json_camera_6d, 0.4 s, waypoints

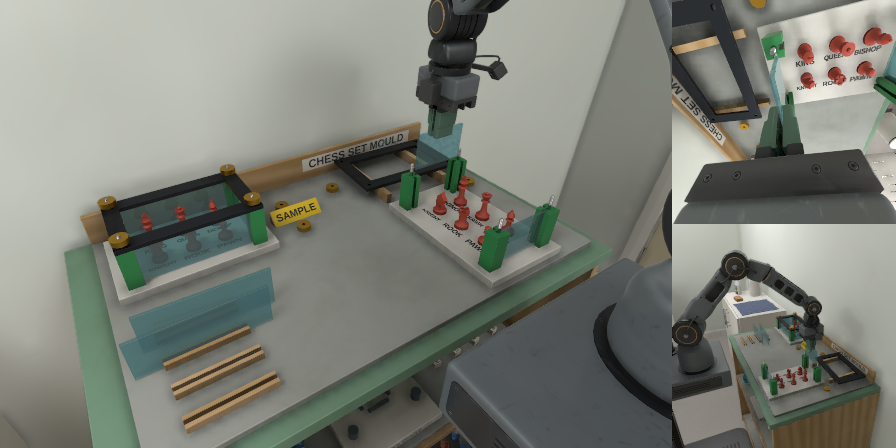R 190 -173 779, 0 81 59, 51 50 -70, 4. Base. Camera 495, -1 -81 -58
{"arm": {"position": [0.190, -0.173, 0.779], "rotation": [0.859, -0.303, 0.412, 0.511, 0.502, -0.698], "gripper": 0.004}, "base": [0.000, 0.000, 0.000]}

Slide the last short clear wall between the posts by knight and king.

{"arm": {"position": [0.190, -0.168, 0.785], "rotation": [0.859, -0.303, 0.413, 0.512, 0.502, -0.697], "gripper": 0.000}, "base": [0.000, 0.000, 0.000]}
